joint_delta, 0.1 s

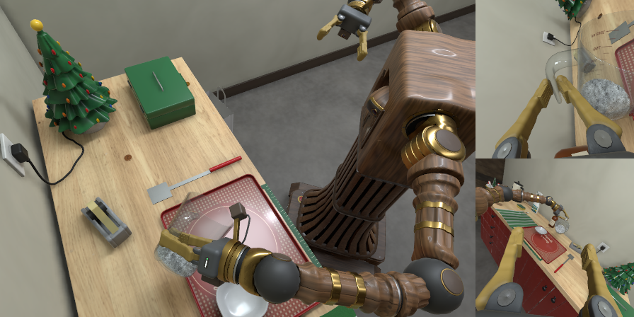R joints 132 44 77 136 -15 6 125, 309 59 348, 14 99 -7, 97 -13 22, 100. L joints 100 91 95 79 121 35 -87, 541 626 250, 96 -12 -27, -29 -57 -77, 8. Torso joints 374. Camera 384 784 801, 14 -55 -82, -96 -29 4

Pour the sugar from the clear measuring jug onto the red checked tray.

R501500499501500501500500 L508572489532543462357492
